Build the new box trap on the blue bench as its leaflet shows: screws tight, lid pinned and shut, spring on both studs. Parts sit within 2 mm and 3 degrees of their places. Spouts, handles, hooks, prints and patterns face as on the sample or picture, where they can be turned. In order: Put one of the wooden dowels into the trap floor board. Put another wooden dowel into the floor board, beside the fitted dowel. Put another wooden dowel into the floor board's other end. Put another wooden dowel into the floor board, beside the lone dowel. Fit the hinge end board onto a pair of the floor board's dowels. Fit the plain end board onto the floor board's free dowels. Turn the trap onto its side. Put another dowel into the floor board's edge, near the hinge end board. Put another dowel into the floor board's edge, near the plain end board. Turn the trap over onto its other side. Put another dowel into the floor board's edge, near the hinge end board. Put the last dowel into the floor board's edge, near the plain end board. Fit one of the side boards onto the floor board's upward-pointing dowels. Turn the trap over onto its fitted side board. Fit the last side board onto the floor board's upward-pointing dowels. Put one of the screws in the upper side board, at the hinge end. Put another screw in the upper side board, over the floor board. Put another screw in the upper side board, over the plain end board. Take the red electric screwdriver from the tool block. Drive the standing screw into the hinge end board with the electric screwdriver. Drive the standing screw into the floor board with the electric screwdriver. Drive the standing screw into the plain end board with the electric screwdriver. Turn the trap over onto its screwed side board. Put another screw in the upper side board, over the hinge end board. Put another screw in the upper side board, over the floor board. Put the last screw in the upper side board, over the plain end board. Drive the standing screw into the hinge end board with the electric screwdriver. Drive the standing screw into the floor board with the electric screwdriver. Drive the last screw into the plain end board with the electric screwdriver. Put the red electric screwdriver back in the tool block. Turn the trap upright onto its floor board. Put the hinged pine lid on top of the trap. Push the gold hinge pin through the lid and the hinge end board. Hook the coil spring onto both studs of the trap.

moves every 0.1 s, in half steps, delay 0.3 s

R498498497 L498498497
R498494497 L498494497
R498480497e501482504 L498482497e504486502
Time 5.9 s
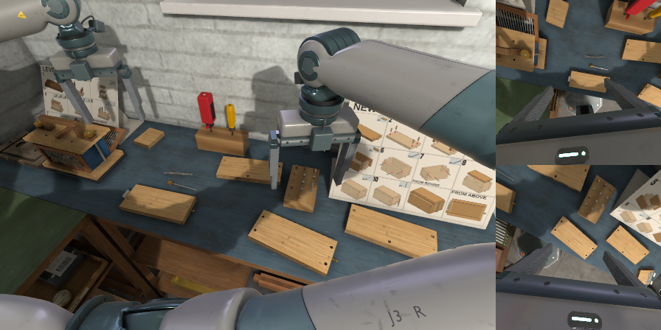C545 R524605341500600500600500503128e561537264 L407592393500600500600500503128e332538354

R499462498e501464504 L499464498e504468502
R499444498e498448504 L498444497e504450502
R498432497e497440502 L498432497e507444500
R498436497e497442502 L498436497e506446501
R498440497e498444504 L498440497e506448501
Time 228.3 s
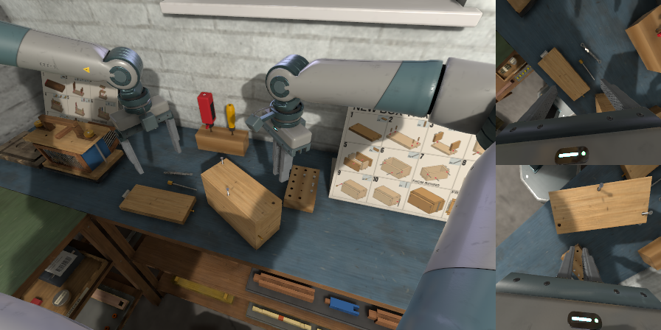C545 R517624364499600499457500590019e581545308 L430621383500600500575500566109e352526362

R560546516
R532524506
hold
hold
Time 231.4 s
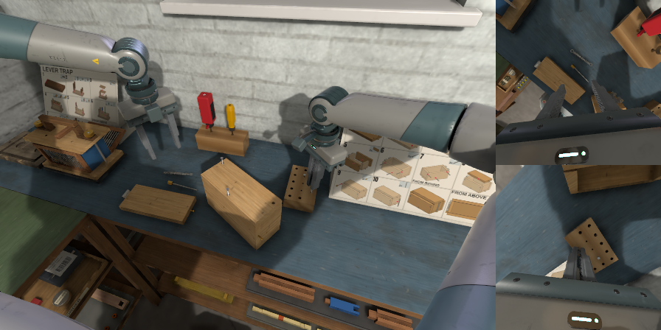C545 R540640371501600500456500590006e588556303 L434618392500600503584498554066e355526363

R427410440 L565444630520566504500
R418406433 L564444628521564506500
R412420428e480444504 L559448619521558506500
R410440427 L555454606519552506500
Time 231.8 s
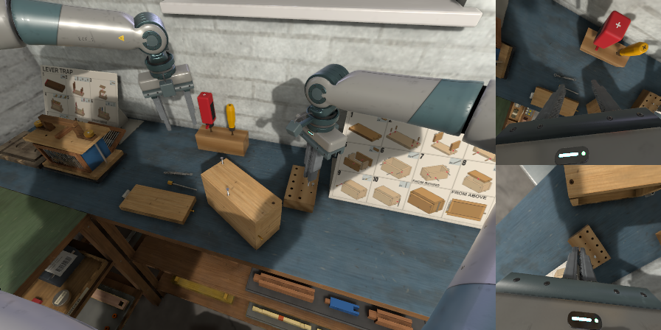C545 R534627366501600501457500590006e588549301 L445609413502599511598495520066e366526367

R410466427 L540464581515540506500
R412484428 L527476554510526505500
R429496440 L514486529507514502500
R447498457500500500500
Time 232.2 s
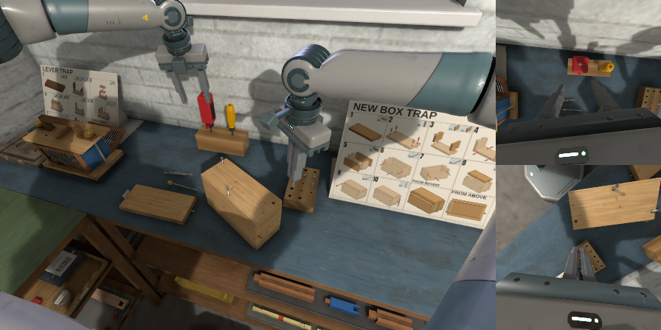C545 R519614354501600501456500590006e586539301 L455601433504598520599498487066e380527370

R471498476
R485498488
hold
hold
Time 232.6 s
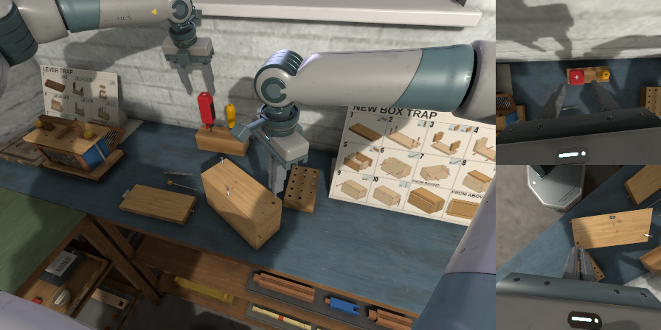C545 R508613345501600501457500590006e582536304 L458599438505597523598500478066e385528371

hold
hold
hold
R499498498 L497498497
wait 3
R502508499
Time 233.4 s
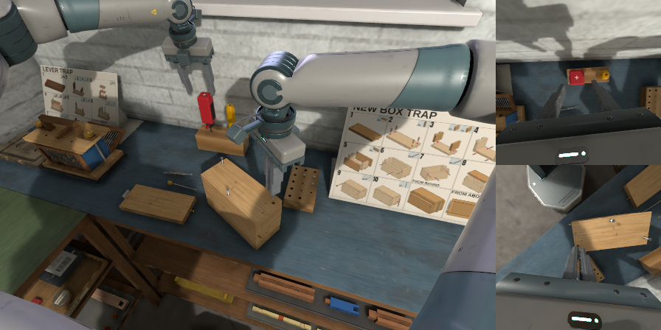C545 R507613344501600501457500590006e581535305 L458599438505597523598500478066e385528371

R504516499501500502500
R506522498e504516501
R503520497e504514501
R501516497e501508502
R499514498
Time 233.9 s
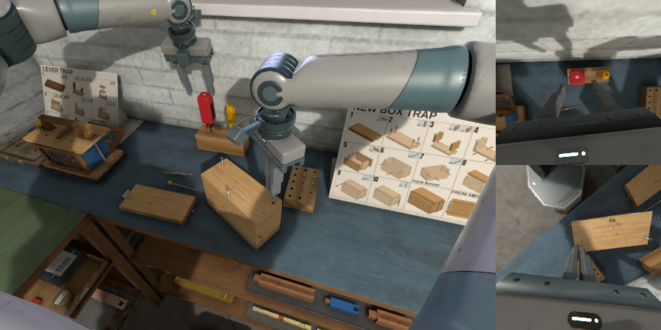C545 R507614345501600501457500590006e581536305 L457599438505597523598500478066e385528371

hold
hold
hold
hold
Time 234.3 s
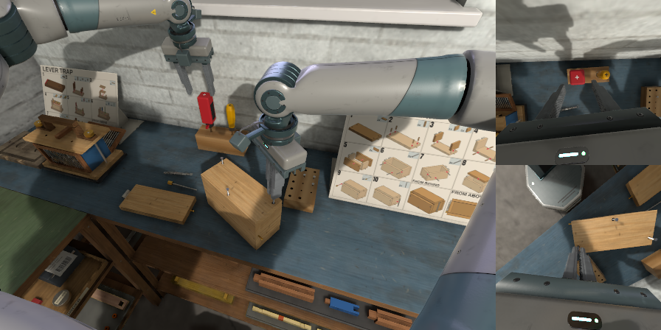C545 R508618345500600501457499590006e582538305 L457599438505597523598500478066e385528371

R499506498
R501514496
R501520496
R501520497
hold
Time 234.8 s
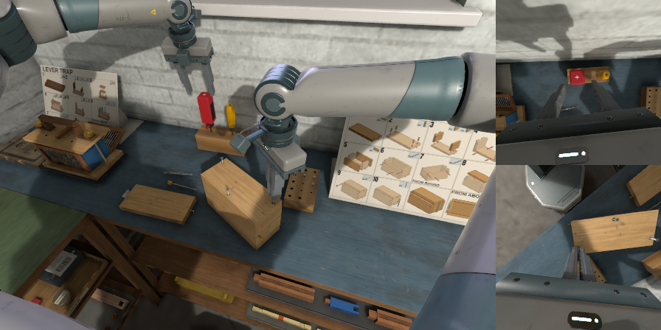C545 R508619345500600501457499590006e582538305 L457599438505597523598500478066e385528371

R499506498
hold
hold
hold
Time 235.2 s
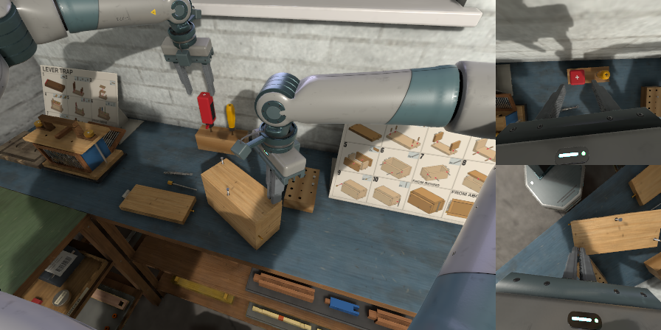C545 R508622345500600501457499590006e582540305 L457599438505597523598500478066e385528371

R501500497500500500513
hold
hold
R499498496
hold
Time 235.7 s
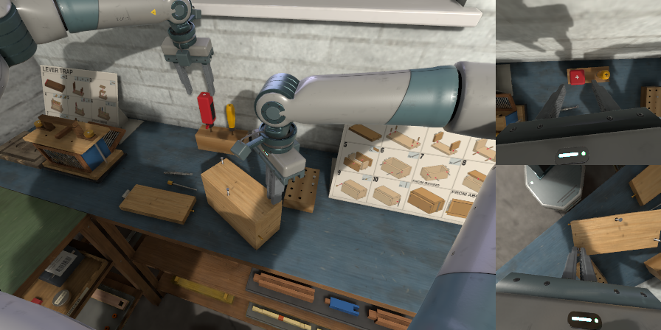C545 R508622345500600501457499590020e582540305 L457599438505597523598500478066e385528371

hold
hold
L498508501500502500500
L499520503
L501542508500504500500
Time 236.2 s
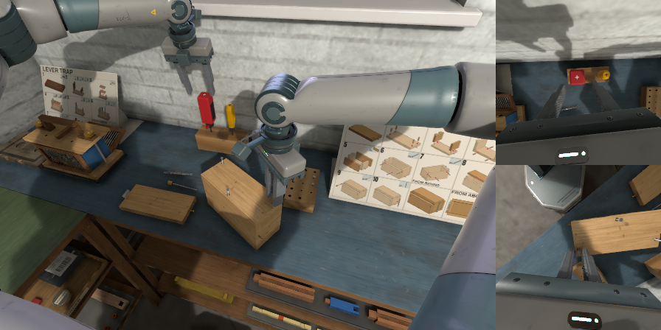C545 R508622344500600501457499590019e582540305 L457599438505597523598500478066e385528371

L502558512e515532512
L503570516
L503574516
L503576516
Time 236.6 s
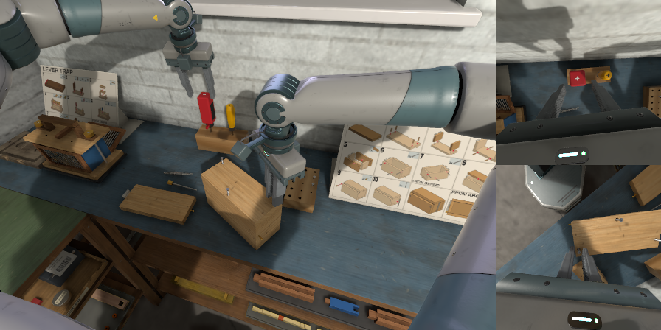C545 R508622344500600501457499590019e582540305 L457603439505597523597500477066e385530372

R499498498 L503576516
L505574515
L505572515
L504560513
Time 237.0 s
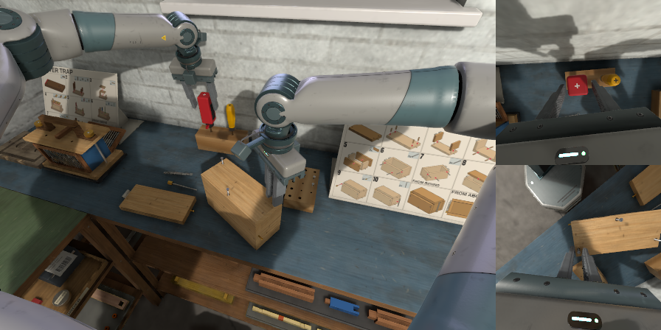C545 R508622344500600501457499590019e582540305 L458616442505597523597500476066e387537374

L501544510
L499524504
hold
hold
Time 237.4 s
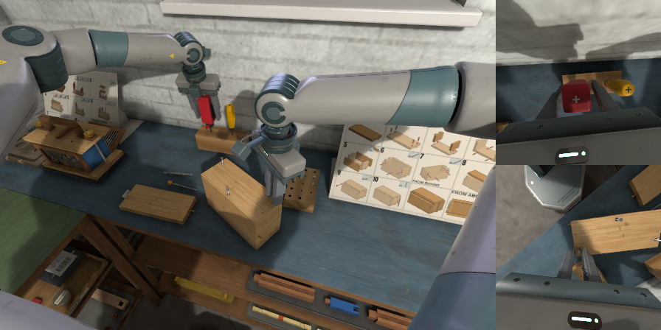C545 R508622345500600501457499590019e582540305 L459628445505597523597500476066e390544376

L499498496502500499460
L499498498500500500460
L499498498500500500460
L499498498500500500490
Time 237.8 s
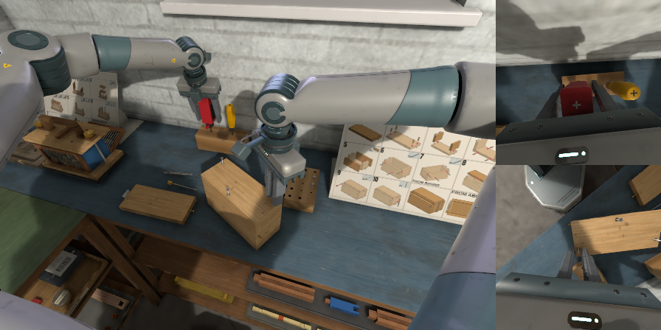C545 R508622344500600501457499590019e582540305 L459630446506597523597500476063e390546377

L499498498500500500490
L499498498500500500490
hold
hold
hold
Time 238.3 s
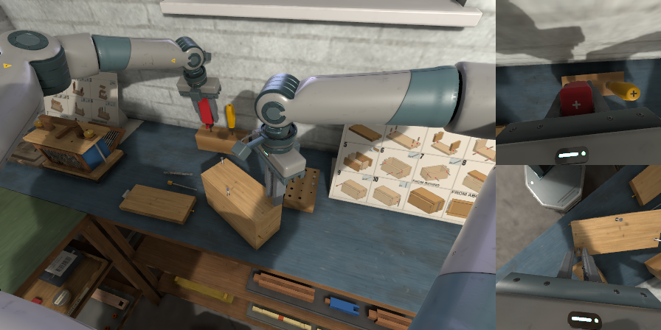C545 R508622344500600501457499590019e582540305 L459630446506597523597500476043e390546377

L499498496
hold
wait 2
R499484498 L499484498
R499470498 L499468498
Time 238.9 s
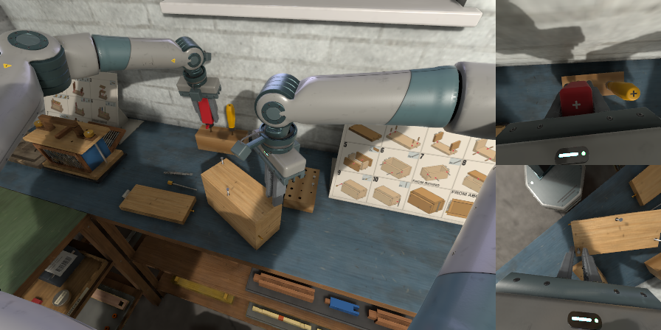C545 R508622344500600501457499590019e582540305 L459630446506597523597500476043e390546377

R500460500498500501500 L499440498
R504460501497498503500 L499418496e508460491
R516470509489494512500 L499402496
R529484522480490523500 L500400494
R542498537470484536500 L504410486500502500500
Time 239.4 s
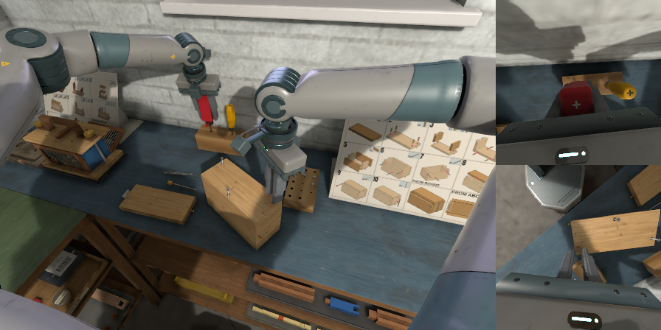C545 R508620345500600501457499590019e582539305 L459628446506597523597500476043e390545376

R551508544463480546531 L508422474501504502500
R545524540462476555500 L513434445500506500500
R532542527463476559500e503604516 L521436417500510500500
R512562511465478560500e492610522 L527434387500512500500
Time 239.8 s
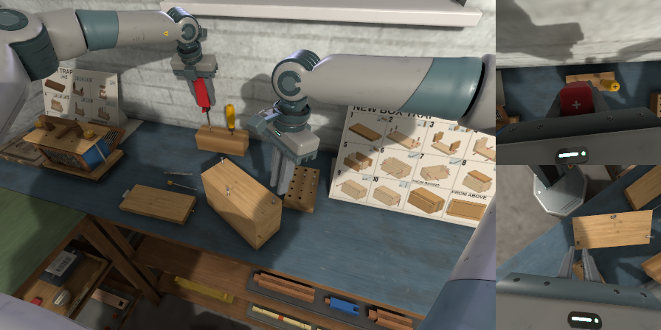C545 R512615348490599490452504588019e586542302 L459611445506597523597500476043e390536374

R499572498470482554500 L532430369498516501500
R494564494477486544500 L534432358498516501500e483440474
R494546494485490530500 L535440353498518501500e487442473
R496524495 L537456348498518501500e494450475
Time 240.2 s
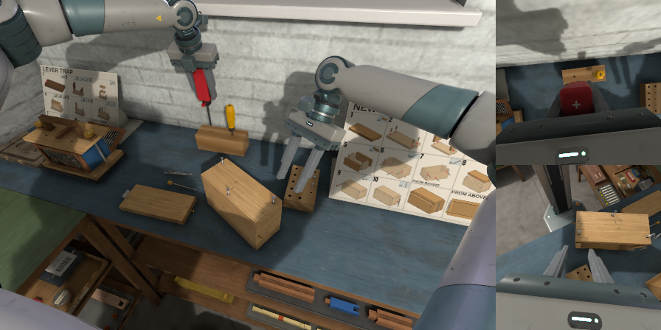C545 R518621354462586465439505579050e588559304 L462601434507597523596500471043e385528371

R496510495498498507500 L537472346498518501500e501460478
L537486352498516501500e509468484
R499500498500500500500 L532494369498514501500e514472487
R499500498 L525498399497512499500
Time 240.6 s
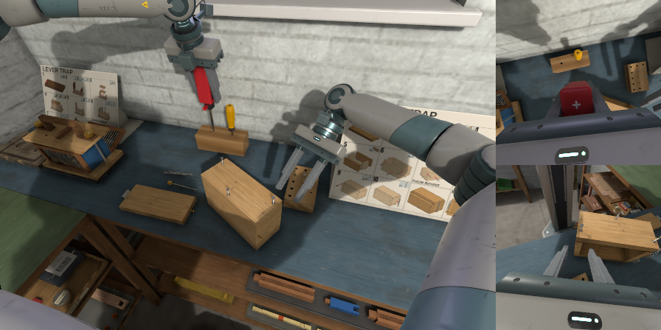C545 R517630353447571453433500575050e585572306 L468591410509597523592501462042e382518366

L516498429
R497498499 L508500461
L504500480
hold
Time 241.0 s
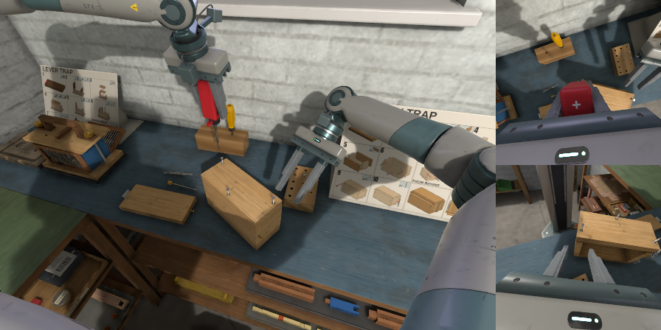C545 R517631353447570453433499574050e585573306 L474589388510597522589501454042e383512363

hold
hold
hold
R492508490
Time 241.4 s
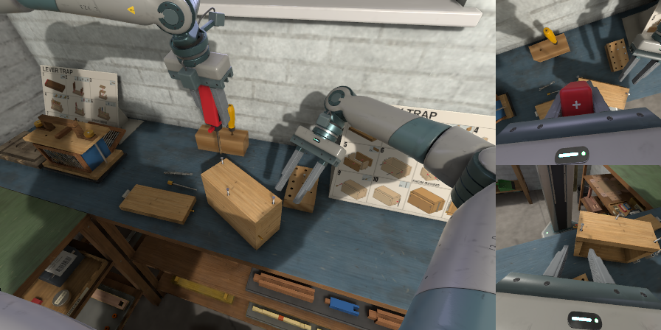C545 R517631353447571453433500574050e585573306 L475589384511597521588500453042e383511363

R483522480499500498500 L497496499
R471538470
R463548464
R457552462
R457554460
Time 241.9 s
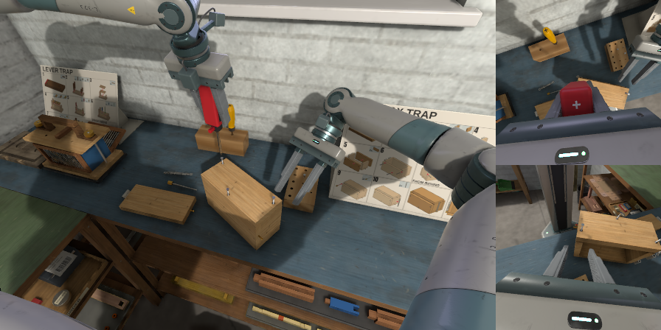C545 R516632352447571453433500574050e586573306 L475589384511597521588500453042e383511363

R461548465e497524499
R469538470e497520499
R482522483
R490510491
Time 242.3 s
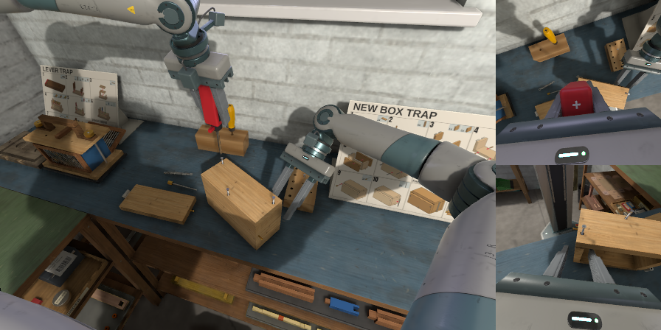C545 R510641346448571453433500574050e586578305 L475589384511597521588500453042e383511363

hold
R499500496500500500460
R499498498500500500460
R499498498500500500470
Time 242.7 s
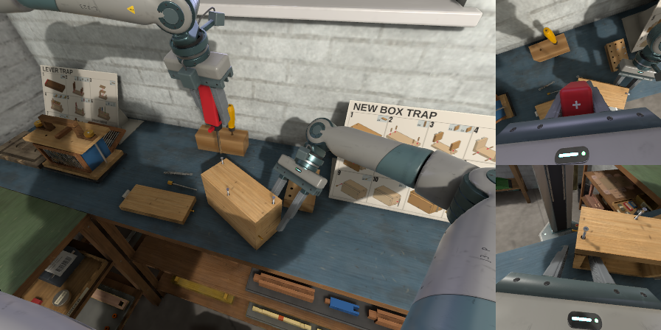C545 R506646343448571453433500574050e586581304 L475589384511597521588500453042e383511363

hold
hold
hold
L499506498
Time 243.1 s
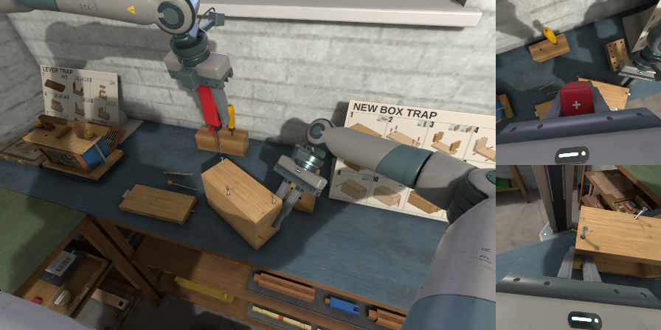C545 R506646343448571453433500574019e586581304 L475589384511597521588500453042e383511363

L501514497
L501520497
L499518498
L499514498
L497510499
L497510497
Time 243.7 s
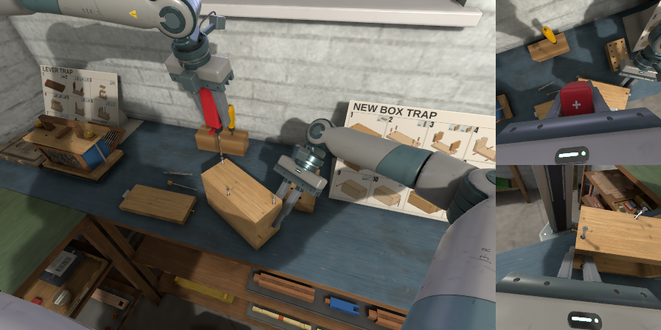C545 R506646343448571453433500574019e586581304 L475591384511597521588500453042e384512364

hold
hold
L497506499
hold
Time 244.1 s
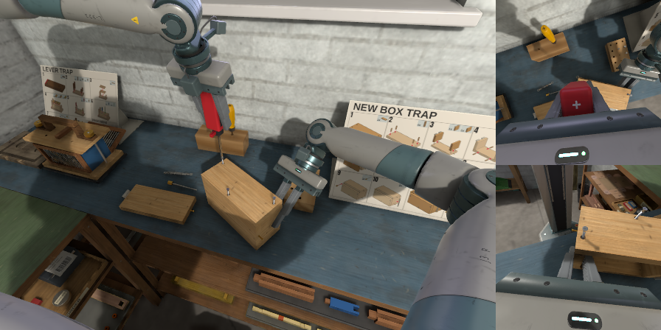C545 R506646343447571453433500574019e586581304 L475593384512597521588500453042e384513364

hold
hold
L499512498
L499518496
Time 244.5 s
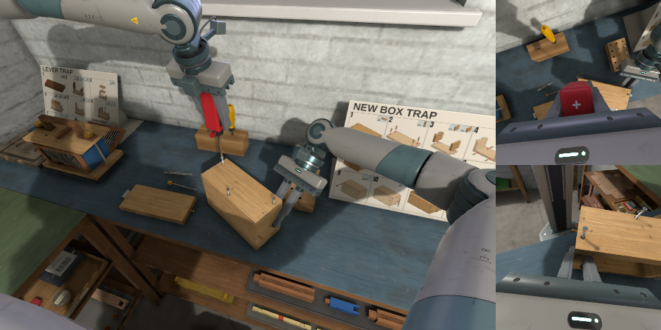C545 R506646343447571453433500574019e586581304 L475593384512597521588500453042e384513364

L499526496
L497532497
L497534499
hold
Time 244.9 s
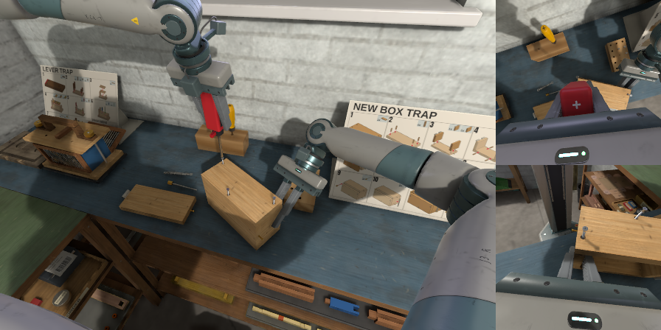C545 R506646343447571453433500574019e586581304 L476593384512597521588500453042e384513364

L498534501
L498536501
hold
hold
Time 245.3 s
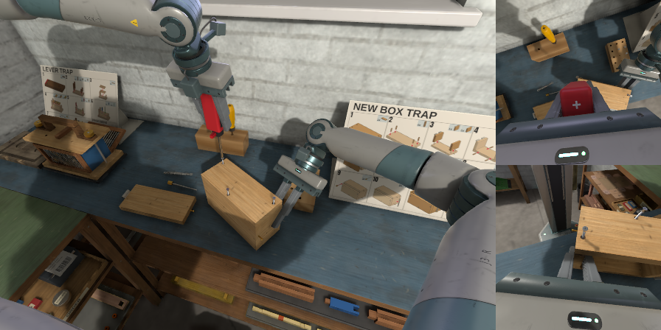C545 R506646343447571453433500575019e586581304 L476593383512597522588500453042e384513364

hold
L498534501
L497534499498502501500
L497534499
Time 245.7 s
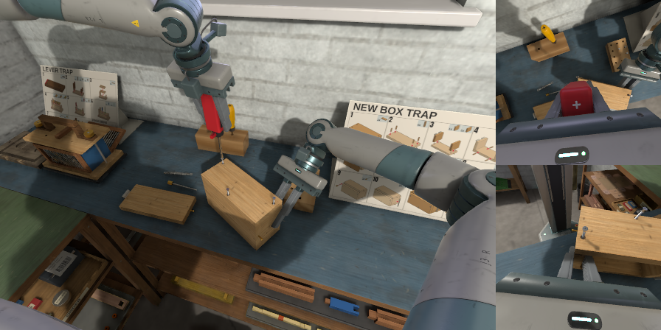C545 R506646343447571453433500575019e586581304 L476594383511597522588500453042e384513364

L497534499
hold
L498534501
L498534501
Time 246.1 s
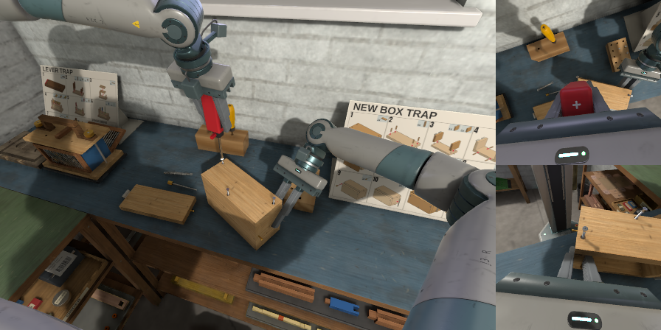C545 R506646343447571453433500575019e586581304 L476594383511597522588501453042e385513364

L498534501
hold
L497534499
hold
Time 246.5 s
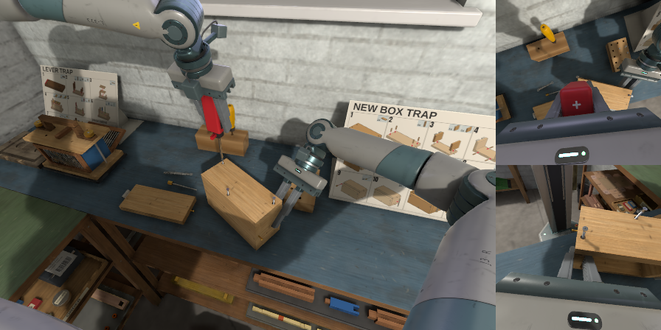C545 R506646343447571453434500575019e586581304 L476594383511597522588501453042e385514365

L497534499
L498534501
hold
L498534501
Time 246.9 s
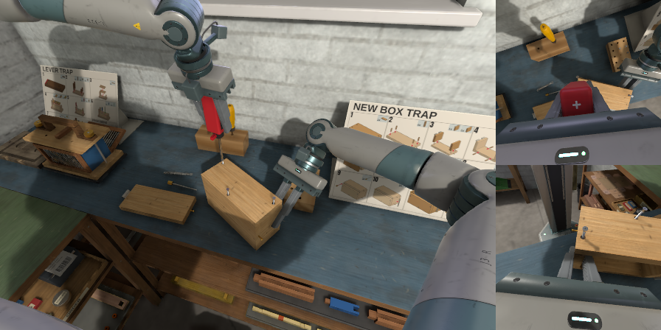C545 R506646343447571453434500575019e586581304 L476595383511597522588501453042e385514365

hold
L497534499
hold
L497534499
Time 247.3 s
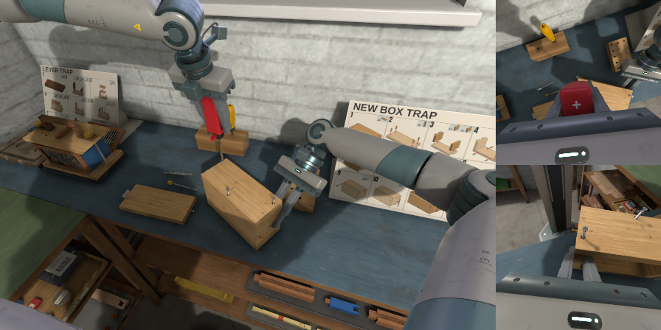C545 R506646342447571453434500575019e586581304 L476595383511597522588501453042e385514365

hold
L498534501
hold
L498534501
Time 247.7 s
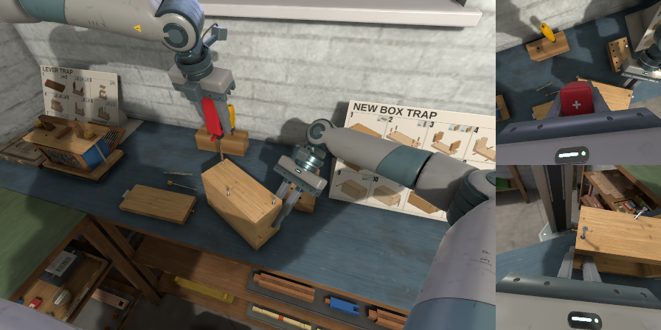C545 R506646342447571453434500575019e586581304 L476595383511597522589501453042e385514365

hold
L497534499
hold
L497534499
